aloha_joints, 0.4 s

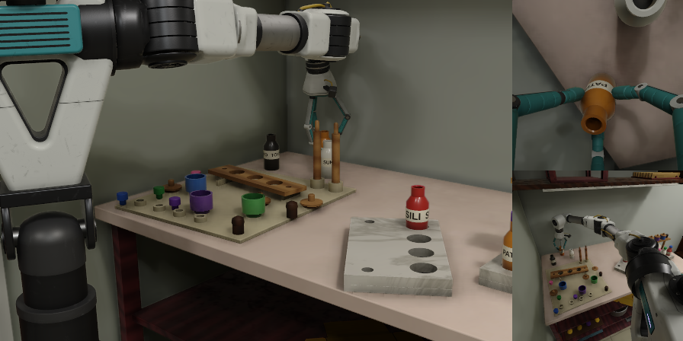R joints 78 69 -77 43 -98 75 95, 568 -732 58, 14 -15 -98, 53 85 -6, 36, tips 0 -24 199, 22 13 199, -22 13 199. Torso joints 370. Base. Camera -1045 15 467, 91 -31 -26, -33 -94 -3
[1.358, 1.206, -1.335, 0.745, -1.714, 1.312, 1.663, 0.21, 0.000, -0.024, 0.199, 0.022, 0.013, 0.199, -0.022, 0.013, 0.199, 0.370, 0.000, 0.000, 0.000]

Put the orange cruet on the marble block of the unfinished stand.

[1.372, 1.217, -1.334, 0.764, -1.722, 1.328, 1.671, 0.12, 0.000, -0.016, 0.196, 0.012, 0.007, 0.197, -0.011, 0.006, 0.196, 0.370, 0.000, 0.000, 0.000]
